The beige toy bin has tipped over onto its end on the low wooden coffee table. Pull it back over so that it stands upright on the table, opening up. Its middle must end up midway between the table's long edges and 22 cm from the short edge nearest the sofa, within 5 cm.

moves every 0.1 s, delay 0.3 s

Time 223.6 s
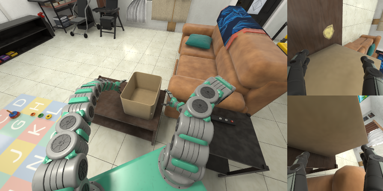C550 R550711419443530576524417551126t500425645i512574647m488574647e609630356 L443711454541570558531429564126t500575645i512426647m488426646e417623364

R500497499
hold
hold
hold
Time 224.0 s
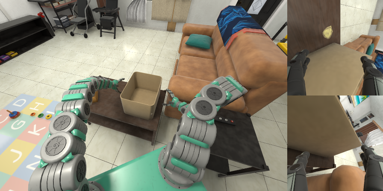C550 R551705414443530576524417551126t500425645i512574647m488574647e614625350 L440704452541570558531429564126t500575645i512426647m488426646e415615362

hold
hold
hold
hold
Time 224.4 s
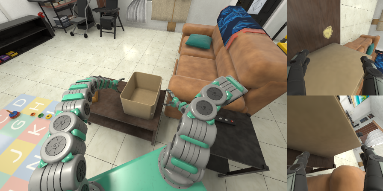C550 R551704414442530576524417551126t500425645i512574647m488574647e614625350 L440704452541570558531430564126t500575645i512426647m488426646e415615362

hold
hold
hold
hold
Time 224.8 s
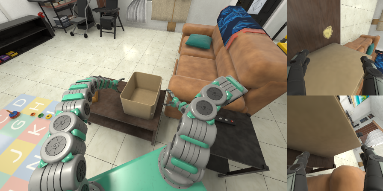C550 R551704414442530576524417551126t500425645i512574647m488574647e614625350 L440704452541570558531430564126t500575645i512426647m488426646e415615362

done
